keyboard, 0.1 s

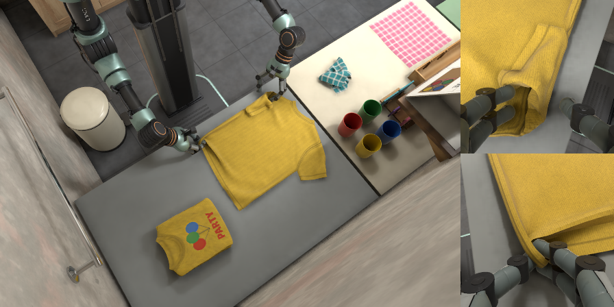R -102 1172 451, 55 81 19, 33 0 -95, 0, tips 0 -6 145, 12 3 147, -12 5 148. L 151 1169 655, -30 85 -44, -83 0 56, 46, tips 0 32 145, 12 -31 147, -12 -31 146. Base. Camera 1197, 1 94 33, 100 -1 0

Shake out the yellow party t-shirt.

L> d1 r3 w1
